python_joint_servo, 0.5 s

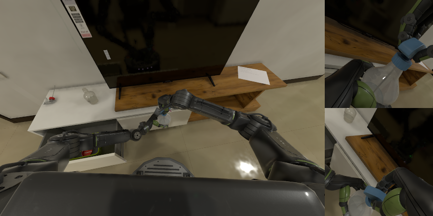R joints 51 26 -71 110 33 -73 42, 440 8 610, -1 0 -100, 82 57 0, 14, tips 15 31 124, 20 61 126, 5 61 124, -13 60 121, -28 59 109. L joints 34 34 -89 84 96 24 32, 440 -6 492, 12 -93 -34, -99 -13 1, 68, tips 15 -5 124, 21 -89 126, 4 -87 126, -13 -87 122, -27 -85 109. Torso joints 182. Base. Camera 93 3 1139, 57 2 -82, 4 -100 0
right.servo_j([0.884, 0.445, -1.231, 1.923, 0.574, -1.277, 0.732])
right.gripper.move(0.014)
right.move_thumb(0.015, 0.031, 0.124)
right.move_index(0.020, 0.061, 0.126)
right.move_middle(0.005, 0.061, 0.124)
right.move_ring(-0.013, 0.060, 0.121)
right.move_little(-0.028, 0.059, 0.109)
left.servo_j([0.597, 0.587, -1.560, 1.458, 1.675, 0.422, 0.564])
left.gripper.move(0.068)
left.move_thumb(0.015, -0.005, 0.124)
left.move_index(0.021, -0.089, 0.126)
left.move_middle(0.004, -0.087, 0.126)
left.move_ring(-0.013, -0.087, 0.122)
left.move_little(-0.027, -0.085, 0.109)
torso.move(0.182)
base.move(0.000, 0.000, 0.000)

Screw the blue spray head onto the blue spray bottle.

right.servo_j([0.794, 0.204, -1.192, 1.859, 0.190, -1.805, 1.331])
right.gripper.move(0.000)
right.move_thumb(0.016, 0.055, 0.115)
right.move_index(0.020, 0.046, 0.120)
right.move_middle(0.005, 0.055, 0.122)
right.move_ring(-0.013, 0.059, 0.120)
right.move_little(-0.028, 0.058, 0.110)
left.servo_j([0.595, 0.586, -1.558, 1.459, 1.682, 0.424, 0.552])
left.gripper.move(0.053)
left.move_thumb(0.015, -0.028, 0.123)
left.move_index(0.021, -0.078, 0.126)
left.move_middle(0.004, -0.079, 0.125)
left.move_ring(-0.012, -0.085, 0.122)
